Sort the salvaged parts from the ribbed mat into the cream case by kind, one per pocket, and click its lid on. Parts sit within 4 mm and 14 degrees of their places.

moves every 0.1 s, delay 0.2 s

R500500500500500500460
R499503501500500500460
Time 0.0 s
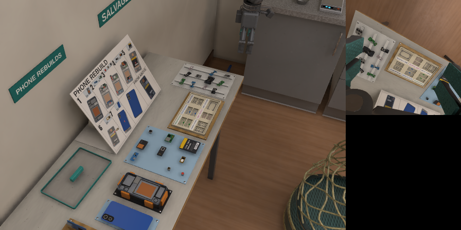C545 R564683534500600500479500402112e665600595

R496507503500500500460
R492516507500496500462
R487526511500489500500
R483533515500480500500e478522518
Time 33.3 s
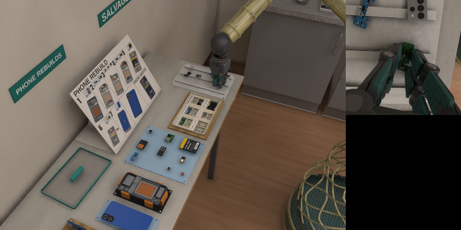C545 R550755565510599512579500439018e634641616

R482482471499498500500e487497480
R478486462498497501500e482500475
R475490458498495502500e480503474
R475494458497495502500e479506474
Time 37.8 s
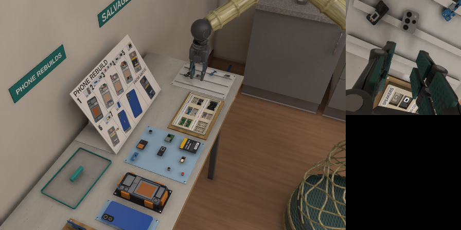C545 R526747573499600499596500472035e630654622

R503510514
R501507504
hold
hold
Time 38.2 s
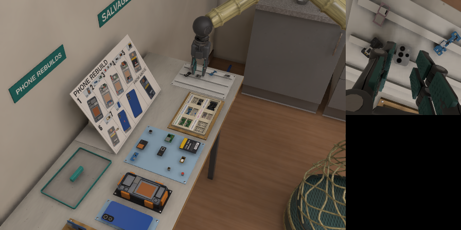C545 R527751582499600500596500473035e633656627

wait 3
R500499499
R500499498
hold
hold
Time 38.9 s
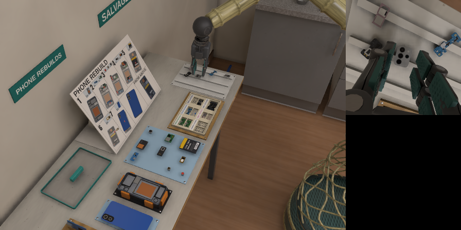C545 R527751582500600500596501473035e633656627

hold
R500496499503500499540
R500490499506500498540
R500483497511500497540
R500479497515500496540
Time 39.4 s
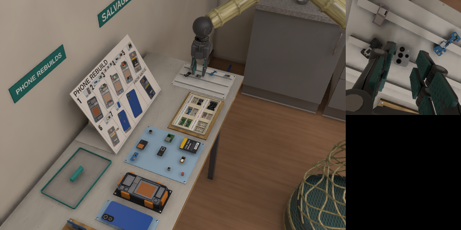C545 R527750582501600503596500473047e632653624

R499482497513500496524
R500488498509500497500e492491482
R501495500505501498500e495497491
R500498500
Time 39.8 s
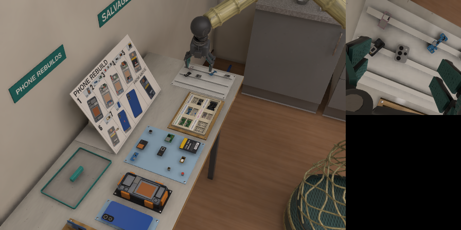C545 R527742580506598521596500473100e628646614

R500499499501500500500
R500500499
R500501500500500500460
R500504500497500501460
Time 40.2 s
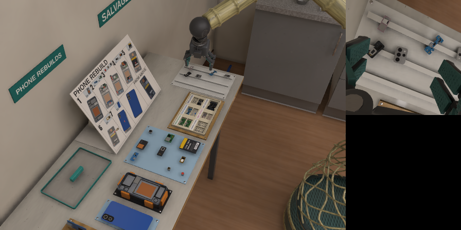C545 R527741580507597524596500472100e627646613

R500509500493500502460
R500516502489499503460
R500521503486499504476
R501518503487500504500
